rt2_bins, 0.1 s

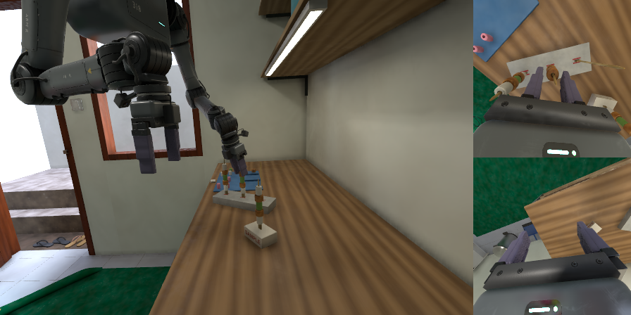R 239 -290 298, 0 0 -100, 0 100 0, 94. L 323 142 149, 20 21 -96, 74 -67 0, 36. Base. Camera 488 -696 394, -20 96 -21, 98 20 -6

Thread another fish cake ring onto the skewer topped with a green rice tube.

0 128 128 128 128 128 128 0 128 128 128 128 128 128 157 128 128 128
